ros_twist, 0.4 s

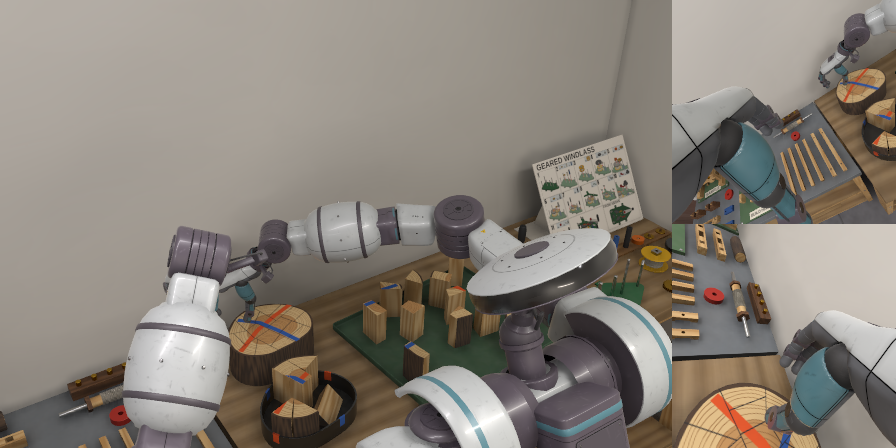R 870 243 158, 2 2 -100, 61 79 3, 60, tips 22 18 153, 30 99 154, 6 98 154. L 432 476 516, 0 0 -100, -100 0 0, 119, tips 21 14 152, 30 -130 154, 6 -130 154. Base. Camera -606 812 1368, 73 -44 -52, -52 -85 -1

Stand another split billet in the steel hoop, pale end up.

right_twist: {linear: {x: -0.050, y: -0.018, z: 0.049}, angular: {x: 0.00, y: 0.00, z: 0.35}}
right_gripper: {position: 0.069}
right_thumb: {thumb_x: -0.002, thumb_y: -0.014, thumb_z: 0.000}
right_index: {index_x: 0.000, index_y: 0.015, index_z: 0.000}
right_middle: {middle_x: 0.000, middle_y: 0.013, middle_z: 0.000}
left_twist: {linear: {x: 0.000, y: 0.000, z: 0.000}, angular: {x: 0.00, y: 0.00, z: 0.00}}
left_gripper: {position: 0.119}
left_thumb: {thumb_x: 0.000, thumb_y: 0.000, thumb_z: 0.000}
left_index: {index_x: 0.000, index_y: 0.000, index_z: 0.000}
left_middle: {middle_x: 0.000, middle_y: 0.000, middle_z: 0.000}
cmd_vel: {linear: {x: 0.000, y: 0.000}, angular: {z: 0.000}}
